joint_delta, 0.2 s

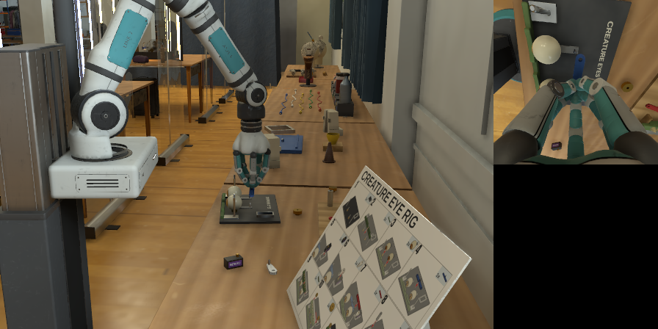R joints -27 18 126 0 35 76, 430 191 87, 0 0 -100, 66 -75 0, 0, tips 0 -7 148, 9 -2 147, 4 8 147, -5 7 148, -8 -2 147. Torso joints 656. Base. Camera 401 -1312 551, 1 96 -26, 100 -1 0

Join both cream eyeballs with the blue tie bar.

R498515498506498486499t500509495i494502497m492491494r507490493l506502497 B500500500
